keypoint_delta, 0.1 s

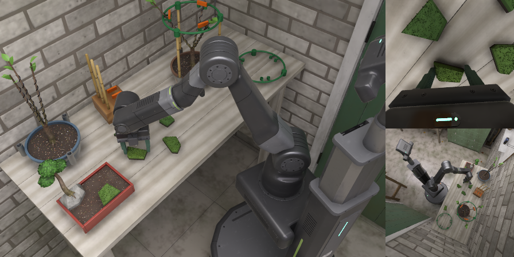R -225 1039 814, 0 100 0, 99 0 12, 71. Base. Camera 1062, -2 75 66, 100 2 0

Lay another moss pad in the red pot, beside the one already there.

R499490497504500501495500499
